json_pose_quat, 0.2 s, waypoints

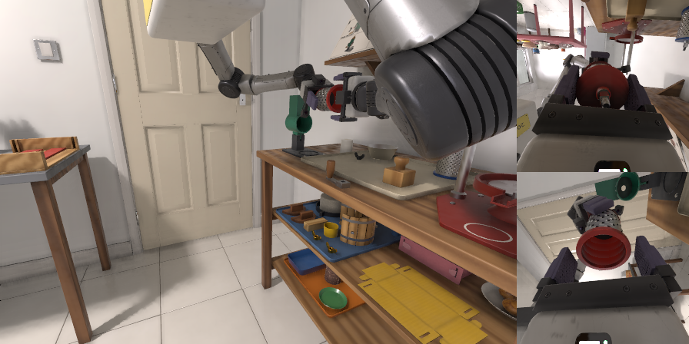R 373 -61 962, 26 97 -1, 0 -1 -100, 93. L 395 17 953, -18 -86 -47, 96 -25 9, 69. Base. Camera -150 -565 953, 44 85 -29, 89 -46 0
{"right": {"position": [0.373, -0.061, 0.962], "rotation": [0.697, -0.705, 0.091, -0.092], "gripper": 0.093}, "left": {"position": [0.395, 0.017, 0.953], "rotation": [0.343, 0.694, 0.506, -0.381], "gripper": 0.069}, "base": [0.000, 0.000, 0.000]}

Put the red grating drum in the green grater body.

{"right": {"rotation": [0.697, -0.706, 0.091, -0.092], "gripper": 0.053}, "left": {"rotation": [0.343, 0.694, 0.505, -0.381], "gripper": 0.059}}
